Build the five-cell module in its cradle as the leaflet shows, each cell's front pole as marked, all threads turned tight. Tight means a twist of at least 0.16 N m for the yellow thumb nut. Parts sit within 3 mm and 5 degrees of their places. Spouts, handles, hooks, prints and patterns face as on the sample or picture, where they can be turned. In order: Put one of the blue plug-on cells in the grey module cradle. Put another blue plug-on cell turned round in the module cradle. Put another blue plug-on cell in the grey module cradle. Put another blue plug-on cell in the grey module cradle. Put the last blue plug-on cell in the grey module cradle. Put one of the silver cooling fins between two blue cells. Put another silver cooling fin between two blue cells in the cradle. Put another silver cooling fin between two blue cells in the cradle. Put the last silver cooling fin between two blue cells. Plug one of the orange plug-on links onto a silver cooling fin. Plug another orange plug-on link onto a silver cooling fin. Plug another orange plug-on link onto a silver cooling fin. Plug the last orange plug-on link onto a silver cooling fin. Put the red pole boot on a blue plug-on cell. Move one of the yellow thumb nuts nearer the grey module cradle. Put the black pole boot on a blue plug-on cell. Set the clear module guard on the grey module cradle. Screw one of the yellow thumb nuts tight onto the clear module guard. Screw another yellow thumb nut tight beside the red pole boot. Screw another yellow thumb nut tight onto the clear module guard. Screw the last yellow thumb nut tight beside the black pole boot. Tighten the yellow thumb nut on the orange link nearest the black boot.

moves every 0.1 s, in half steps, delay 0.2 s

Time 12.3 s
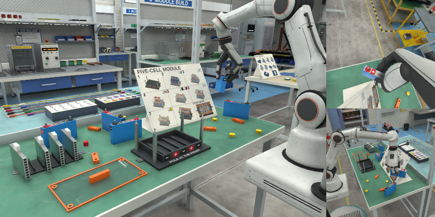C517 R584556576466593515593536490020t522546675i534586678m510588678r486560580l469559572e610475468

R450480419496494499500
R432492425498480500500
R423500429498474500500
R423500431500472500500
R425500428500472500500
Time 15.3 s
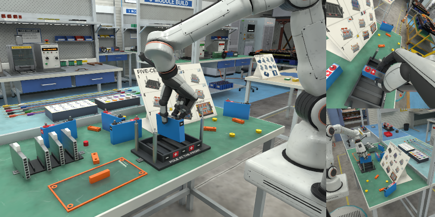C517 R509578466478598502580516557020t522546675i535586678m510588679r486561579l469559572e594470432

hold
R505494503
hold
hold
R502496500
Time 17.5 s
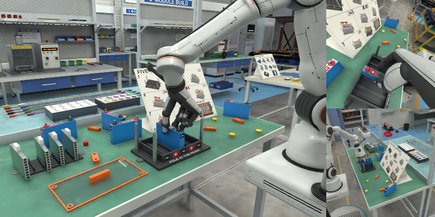C517 R509588466469595505576521562020t522545676i535586678m510587678r486561579l469559572e596469431

hold
R502500500t501519494i498489496m498488495
Rt501500500i500499500m500499500
R502498500t500499500i500501500m500501500
Rt500499500i500502500m501502500
Rt500499500i500502500m500502500
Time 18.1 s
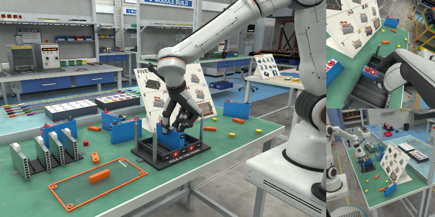C517 R510588466468595505576522561023t522543676i535586678m510588678r486561579l469559572e597469431

Rt500498500i500502500m500502500
Rt499496500i499506499m499504499r500498505l501498504
Rt499498500i499506499m499504499
R502494502i499504499r500497510l501497508
R502478502i499500500m499500500l500499505
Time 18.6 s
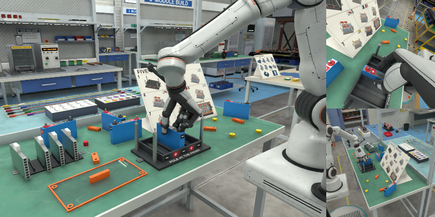C517 R509588466468595505576522562032t522539676i534593678m510593678r486559583l469557575e597469431

R502456502500502500500t500497500i500503500m500503500r500500505
R510428508500508500500t500495500i500505500m500505500r500500503l501500502
R518414517500514498500r500500503l501500502
R529426529499522496500t500497500l501500502
R537454537499530496500r500500502l500500503
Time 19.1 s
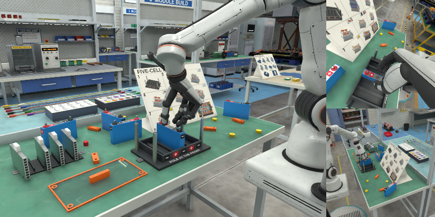C517 R511574468469595507579522557042t521535676i534598677m509598678r486558591l469556581e603467431

R542478544499536496500r500499502
R545494545499538494500
R543502546499538494500
R545502545499538496500l501499500
R547502545497536497500
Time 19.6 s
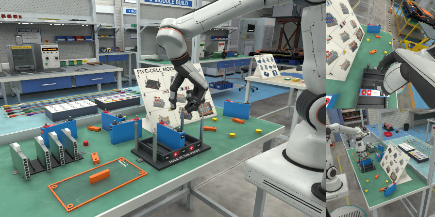C517 R521568478475596513593519532043t521534676i534599677m509599678r486557594l469556584e604467433

R545502545497536497500
R543502546497536495500
R543502546497536495500
R545502545497536497500
R544500544497536497500
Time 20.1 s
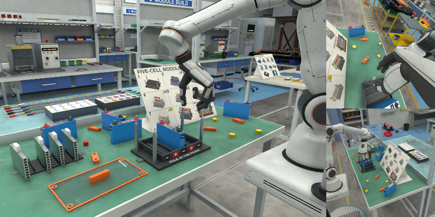C517 R533568491484597517599516497043t521534676i534599677m509599678r486557594l470555584e601468438

R545500545497538497500
R545502547497538497500
R545502547498536498500
R545500545498536498500
R545500545498536498500
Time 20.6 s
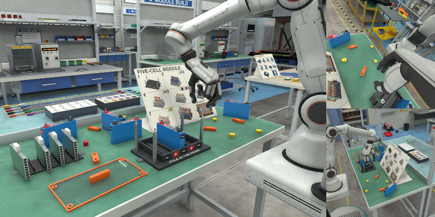C517 R545569504493598518592513463043t521534676i534599677m509599678r486557594l470555584e599470445

R545502545496536499500
R545502545496536499500
R545500547496536499500
R545500545496536501500
R547500547498536500500
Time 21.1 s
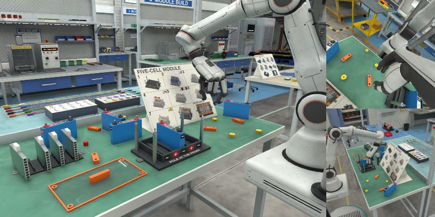C517 R557570516500599515573510433043t521534676i534599677m509599678r486557594l470555584e598472454

R547502547498536500500
R545502545496536501500
R545502545496536501500
R547500545496536501500
R547500547498536502500
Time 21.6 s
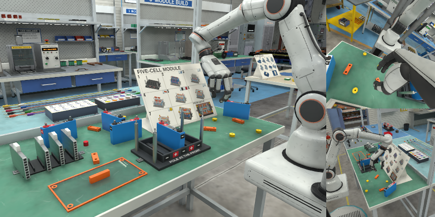C517 R569570529504599510545507411043t521534676i534599677m509599678r486557594l470555584e600476465

R547500547498536502500
R547500545498536502500
R547500547498538502500
R547502547498538502500
R547502545499536504500
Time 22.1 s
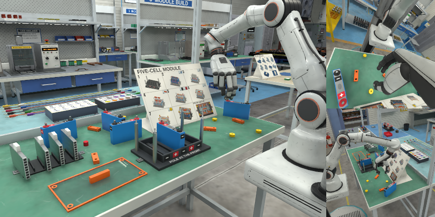C517 R581571542505600505511504401043t521534676i534599677m509599678r486557594l470555584e605481477

R546500543499536504500
R546500543499536504500
R547502545499536504500
R547502545501536504500
R544506544501534504500
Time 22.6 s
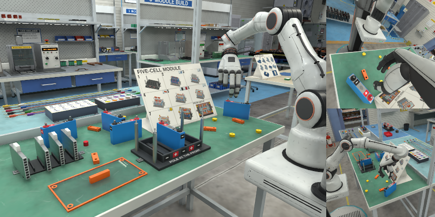C517 R595572557502600499472500404043t521534676i534599677m509599678r486557594l470555584e614489490

R541514538501532504500
R526524523502520502500
R510526508502508502500
R500516500
hold
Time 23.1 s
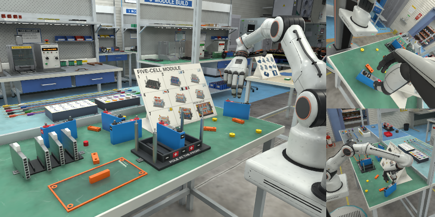C517 R603576565499600498450498413043t521534676i534599677m509599678r486557594l470555584e620494496

hold
hold
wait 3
R499500496
hold
R499498496
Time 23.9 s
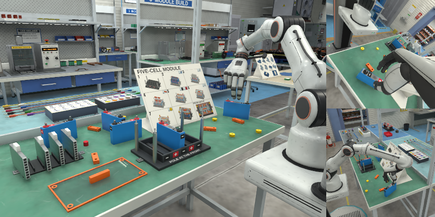C517 R603577565499600499450499413043t521534676i534599677m509599678r486557594l470555584e621494496

hold
hold
R500512498
R500526498502500498500
R502534498
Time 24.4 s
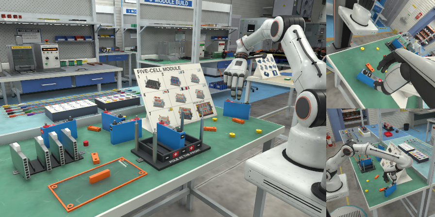C517 R603578565499600499450499413043t521534676i534599677m509599678r486557594l470555584e621494495

R502534498
R502528498
R500520498t500502500i500499500m500498500
R499512496t500504500i500497500m500495500
R501508496
